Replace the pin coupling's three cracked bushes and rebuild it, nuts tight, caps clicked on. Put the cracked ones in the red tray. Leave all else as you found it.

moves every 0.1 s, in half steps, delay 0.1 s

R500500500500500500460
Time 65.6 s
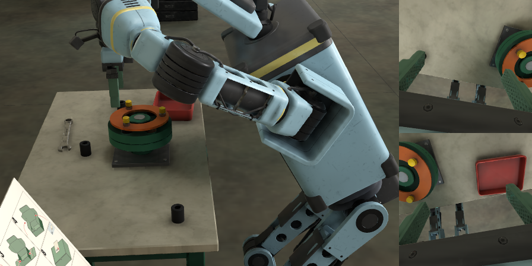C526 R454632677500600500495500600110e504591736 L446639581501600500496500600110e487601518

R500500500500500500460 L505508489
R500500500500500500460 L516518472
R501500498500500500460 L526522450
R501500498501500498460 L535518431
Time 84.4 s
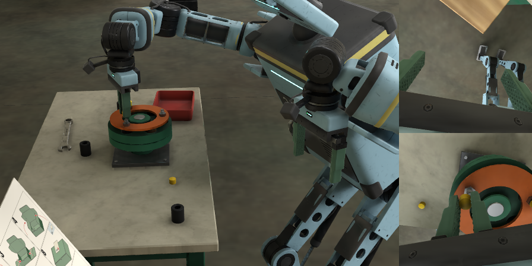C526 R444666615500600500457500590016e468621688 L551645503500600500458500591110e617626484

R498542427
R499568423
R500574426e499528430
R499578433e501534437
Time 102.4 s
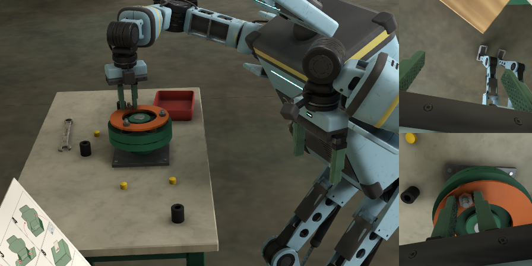C526 R443674646500600500595500531025e475625716 L551645503500600500458500591110e617626484

R502500501500500500483
hold
R500500500
hold
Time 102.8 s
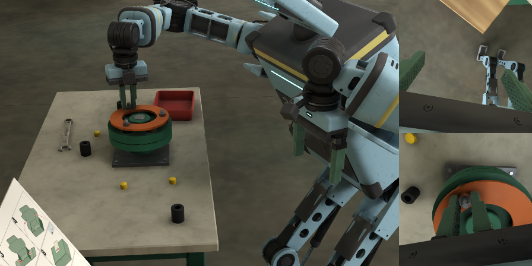C526 R443675646500600500595500531016e475625716 L551645503500600500458500591110e617626484

R500500500500492500500
R500500500500452500500
R500500500500410500500
R500500500501392498500e498502496
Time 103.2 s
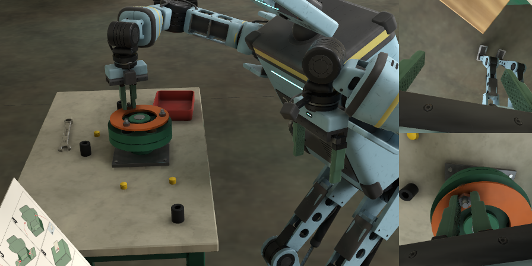C526 R443675646500600500590500544016e475626716 L551645503500600500458500591110e617626484

R500500500501388498500
R500500500501388498500
R500500500501386498500e498506499
R500500500501386498500
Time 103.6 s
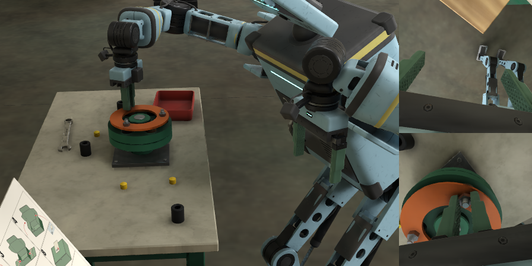C526 R443675646500600500529501596016e475627716 L551645503500600500458500591110e617626484

R498500499501388498500e500500500
R498500499501388498500
R498500499501388498500
R498500499501386498500e498506499
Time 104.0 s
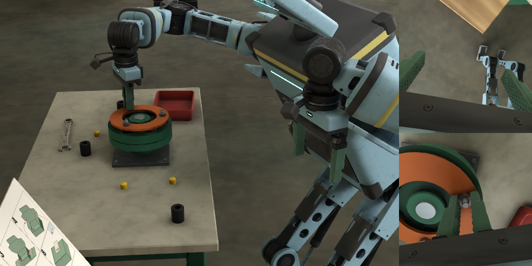C526 R443675646500600499449500586016e474628716 L551645503500600500458500591110e617626484

R498500499500388500500
R498500499500388500500e500502500
R498500499500386500500
R498500499500386500500
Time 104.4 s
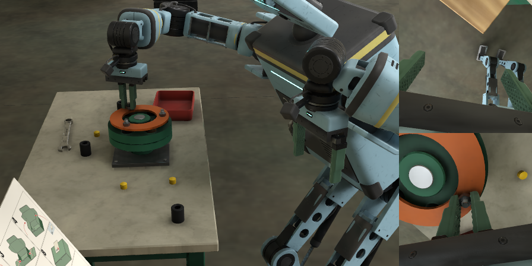C526 R443674646500600500402500520016e474629716 L551645503500600500458500591110e617626484

R498500499500388500500e500500500
R498500499500386500500
R498500499500386500500
R500500500500388500500
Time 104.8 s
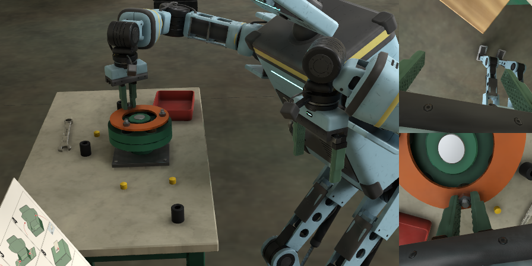C526 R443674646500600500420500440016e474629716 L551645503500600500458500591110e617626484

R500500500501388498500e497502498
R500500500501388498500
R500500500500388500500
R500500500500386500500e498502499
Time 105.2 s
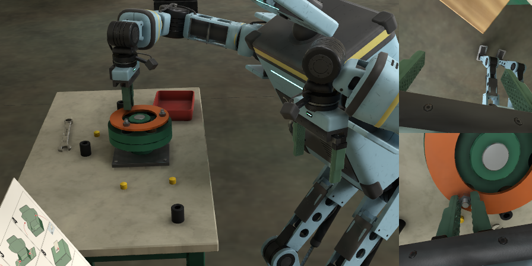C526 R443674646500600499491499400016e474631716 L551645503500600500458500591110e617626484

R500500500500394500500
R500500500500434500500
R500500500500476500500
hold
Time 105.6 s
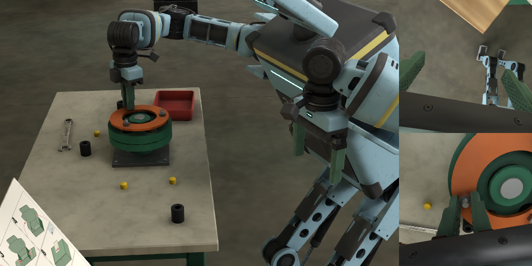C526 R443674646500600499557500418016e474632716 L551645503500600500458500591110e617626484

hold
R500500500500500500510
R500500500500500500509
hold
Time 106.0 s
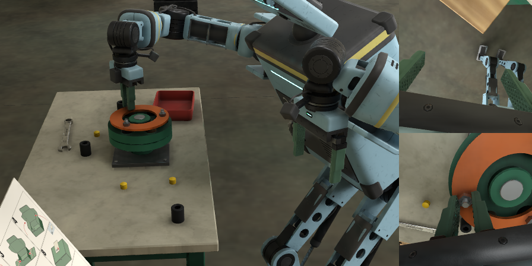C526 R443674646500600499559500419026e474632716 L551645503500600500458500591110e617626484

hold
R500500500500508500500
R500500500500544500500e498494499
R500500500500584500500
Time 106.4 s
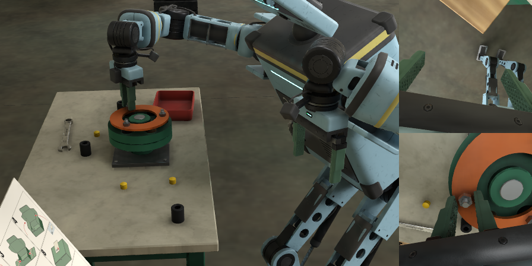C526 R443674646500600499557500418025e474632716 L551645503500600500458500591110e617626484

R500498500500604500500
R500500500500608500500e500494500
R500500500500610500500
R500500500500610500500
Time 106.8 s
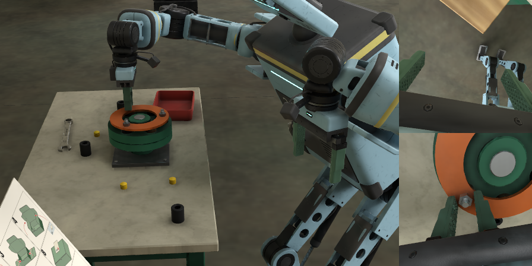C526 R443674646500600500491500400025e474631716 L551645503500600500458500591110e617626484

R500502500500610500500e501494498 Le500502500
R500500500500608500500
R500498500500608500500
R500498500500608500500e501492498
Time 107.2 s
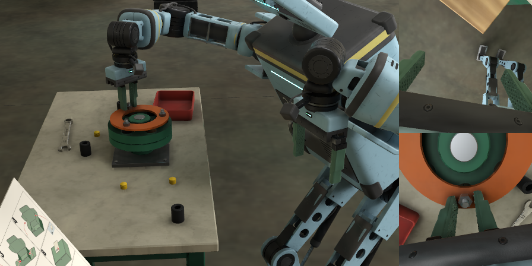C526 R443674646500600499422500438025e474630716 L551645503500600500458500591110e617626484

R498500499502608501500
R498500499502608501500
R500500500500608500500
R502500501500610500500e503490502
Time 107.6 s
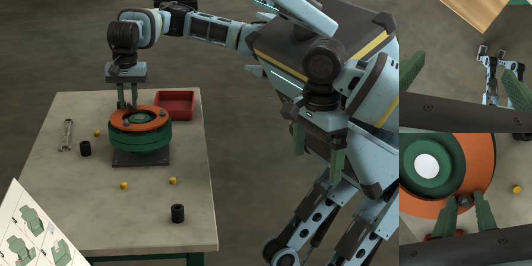C526 R443674646500600500401500513025e474629715 L551645503500600500458500591110e617626484

R502500501500610500500
R500500500499608502500
R498500499499608502500
R500500500500608500500e502494501
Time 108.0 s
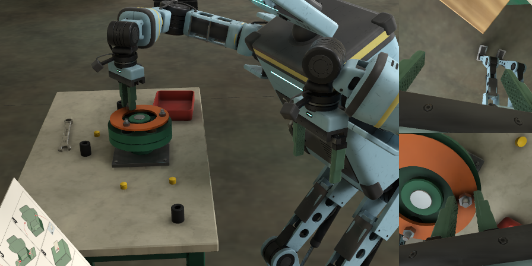C526 R443674646500600500441500581025e474628716 L551645503500600500458500591110e617626484

R500500500500608500500
R500500500500608500500
R500500500500608500500e502494501
R500500500499608502500
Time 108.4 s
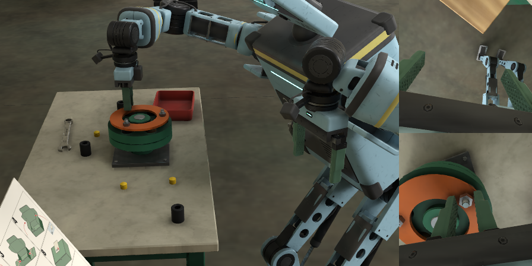C526 R443674646500600500517500598025e474627716 L551645503500600500458500591110e617626484

R500500500499608502500
R500502500500610500500e503490502
R500500500500608500500
R500498500500602500500
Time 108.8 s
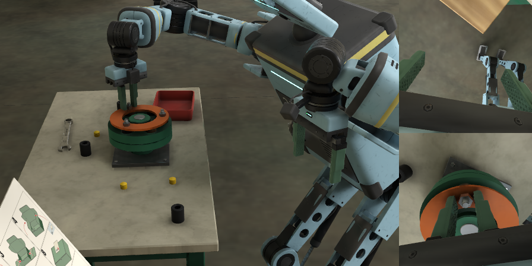C526 R443674646500600500583500556025e475625716 L551645503500600500458500591110e617626484

R500500500500564500500
hold
R500500500
R500500500500500500500
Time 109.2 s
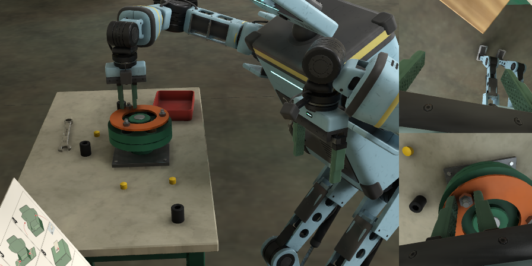C526 R443674646500600500599500511025e475625716 L551645503500600500458500591110e617626484

hold
R500500500500500500483
hold
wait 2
R500500500500492500500
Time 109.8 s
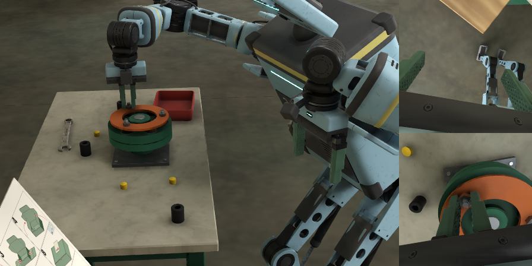C526 R443674646500600500599500511016e475625716 L551645503500600500458500591110e617626484

R500500500500454500500
R500500500500412500500e500500500
R500500500500390500500
R500500500500388500500
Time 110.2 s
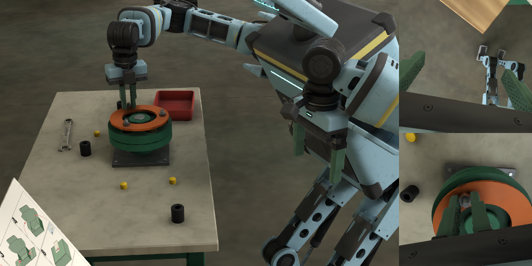C526 R443674646500600500591500543016e475625716 L551645503500600500458500591110e617626484

R500500500500388500500
R500500500500386500500e498502496
R500500500501386498500
R500500500501386498500
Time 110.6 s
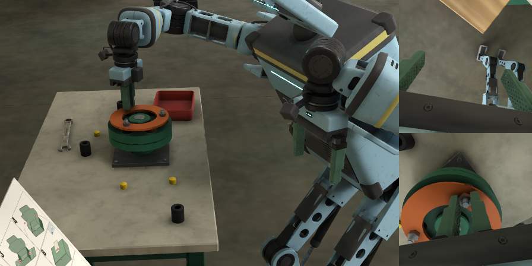C526 R443674646500600500529501596016e475627716 L551645503500600500458500591110e617626484

R500500500501388498500e500500500
R500500500501388498500
R500500500501388498500
R500500500501386498500
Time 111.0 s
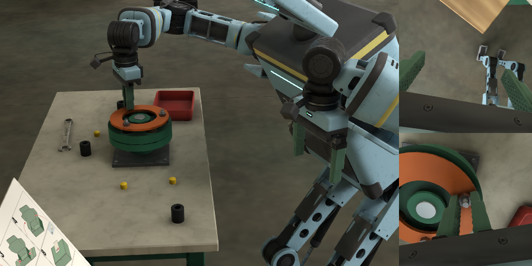C526 R443674646500600500449500586016e475627716 L551645503500600500458500591110e617626484

R500500500501386498500e498502496
R500500500501388498500
R500500500500388500500
R500500500500386500500e500502500
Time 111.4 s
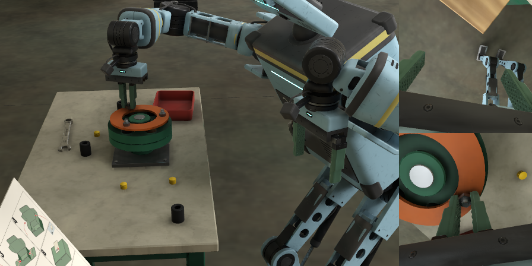C526 R443674646500600500402500519016e474629716 L551645503500600500458500591110e617626484

R500500500501386498500
R500500500501388498500
R500500500500388500500e500502497
R500500500500386500500
